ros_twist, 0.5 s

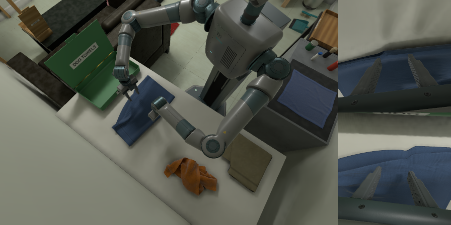R 594 -246 62, -3 13 -99, -98 -20 1, 63. L 549 -29 63, 3 -13 -99, 98 21 0, 64. Base. Camera 716 285 1112, -22 -25 -94, -80 60 3

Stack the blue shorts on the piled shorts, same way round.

right_twist: {linear: {x: 0.000, y: 0.000, z: -0.011}, angular: {x: 0.00, y: 0.00, z: 0.00}}
right_gripper: {position: 0.063}
left_twist: {linear: {x: 0.000, y: -0.003, z: -0.011}, angular: {x: 0.00, y: 0.00, z: 0.00}}
left_gripper: {position: 0.064}
cmd_vel: {linear: {x: 0.000, y: 0.000}, angular: {z: 0.000}}
